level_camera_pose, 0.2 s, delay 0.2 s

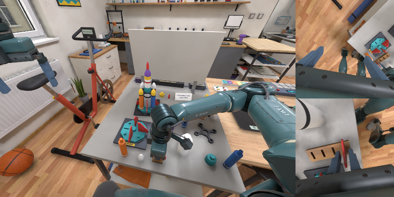R 42 445 218, 0 100 0, -23 0 -97, 21. L -346 172 284, 0 100 0, 95 0 30, 110. Base. Camera 496, 0 62 79, 100 0 0
R511611304500600500477500403021 L414543321500600500595500530110 B500500500

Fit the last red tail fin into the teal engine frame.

R511611304500600500477500403000
